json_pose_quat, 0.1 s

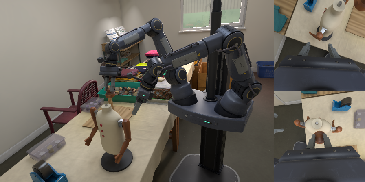R 495 -370 441, 42 12 -90, 26 -96 0, 27. L 521 -168 394, 26 -41 -87, -85 -53 0, 62. Base. Camera 1060 342 816, -67 -61 -41, -63 77 -11
{"right": {"position": [0.495, -0.370, 0.441], "rotation": [0.031, -0.966, -0.130, -0.223], "gripper": 0.027}, "left": {"position": [0.521, -0.168, 0.394], "rotation": [0.121, 0.846, -0.470, 0.220], "gripper": 0.062}, "base": [0.000, 0.000, 0.000]}

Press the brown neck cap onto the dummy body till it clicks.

{"right": {"position": [0.515, -0.360, 0.444], "rotation": [0.033, -0.964, -0.141, -0.223], "gripper": 0.000}}
